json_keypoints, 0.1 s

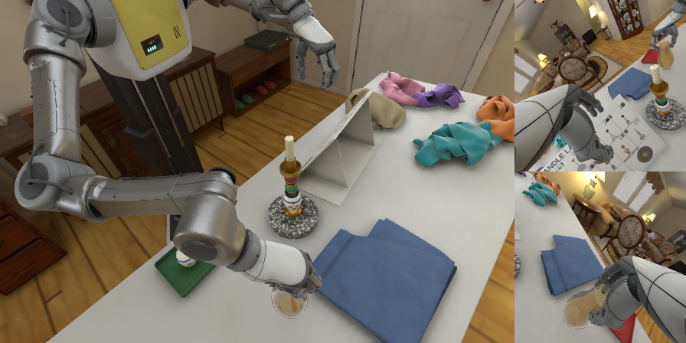R 735 -386 974, 0 0 -100, 92 39 0, 40, tips 14 21 134, 26 78 135, 6 78 136, -11 47 60. L 587 84 1144, 0 0 -100, -96 30 0, 67, tips 12 -9 134, 26 -93 135, 6 -93 135, -11 -44 72. Camera 848 -564 1492, -44 56 -70, 85 51 -12
{"right": {"points": [735.0, -386.2, 1093.9, 707.4, -397.4, 973.9, 762.5, -373.9, 973.9], "thumb": [13.8, 21.4, 134.0], "index": [25.8, 77.6, 135.0], "middle": [6.3, 77.5, 135.6], "ring": [-10.8, 46.9, 60.2]}, "left": {"points": [586.9, 83.9, 1264.1, 545.1, 96.4, 1144.2, 628.0, 70.8, 1144.0], "thumb": [11.8, -9.5, 134.0], "index": [25.5, -92.5, 135.1], "middle": [6.5, -92.5, 135.3], "ring": [-11.1, -43.8, 71.7]}}

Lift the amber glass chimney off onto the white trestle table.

{"right": {"points": [734.8, -385.3, 1066.5, 714.2, -393.9, 946.4, 755.9, -376.2, 946.6], "thumb": [14.8, 39.2, 130.9], "index": [24.8, 69.2, 133.2], "middle": [6.8, 68.1, 132.3], "ring": [-10.8, 46.3, 60.3]}, "left": {"points": [586.9, 83.9, 1264.1, 545.0, 96.4, 1144.2, 628.1, 70.8, 1144.0], "thumb": [11.5, -9.3, 134.0], "index": [25.6, -92.1, 135.1], "middle": [6.4, -92.7, 135.3], "ring": [-11.1, -43.8, 71.8]}}
